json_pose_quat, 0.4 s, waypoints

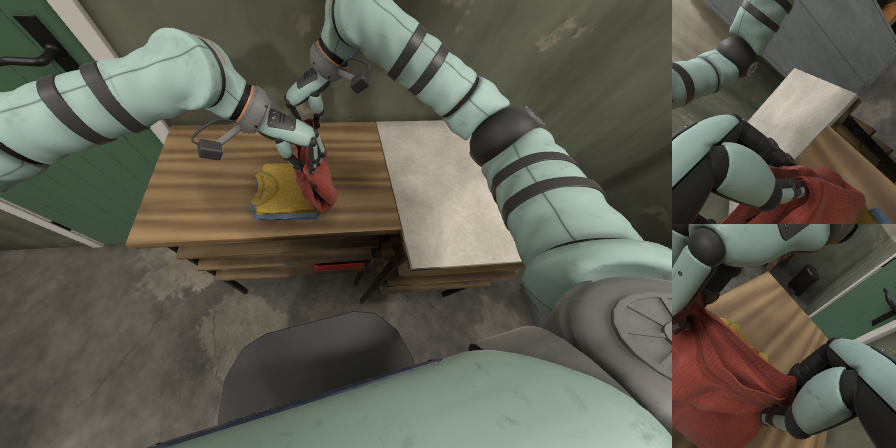R 547 -68 165, -1 -9 -100, 18 98 -9, 1, tips 12 28 105, 17 42 105, 4 41 107. L 442 -48 167, -3 -17 -98, 17 97 -18, 2, tips 12 -30 105, 17 -45 106, 4 -46 105. Base. Head -14 52. Camera 155 -18 485, 45 -15 -88, -24 -97 4
{"right": {"position": [0.547, -0.068, 0.165], "rotation": [0.003, -0.089, -0.995, 0.046], "gripper": 0.001, "thumb": [0.012, 0.028, 0.105], "index": [0.017, 0.042, 0.105], "middle": [0.004, 0.041, 0.107]}, "left": {"position": [0.442, -0.048, 0.167], "rotation": [0.008, -0.088, -0.992, 0.088], "gripper": 0.002, "thumb": [0.012, -0.030, 0.105], "index": [0.017, -0.045, 0.106], "middle": [0.004, -0.046, 0.105]}, "base": [0.000, 0.000, 0.000], "head": [-0.243, 0.908]}

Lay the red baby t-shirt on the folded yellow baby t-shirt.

{"right": {"position": [0.568, 0.004, 0.113], "rotation": [0.008, -0.104, -0.991, 0.085], "gripper": 0.000, "thumb": [0.015, 0.054, 0.093], "index": [0.015, 0.025, 0.097], "middle": [0.004, 0.031, 0.100]}, "left": {"position": [0.463, 0.027, 0.116], "rotation": [0.011, -0.108, -0.988, 0.111], "gripper": 0.000, "thumb": [0.016, -0.056, 0.093], "index": [0.016, -0.027, 0.097], "middle": [0.004, -0.037, 0.101]}, "head": [-0.243, 0.907]}
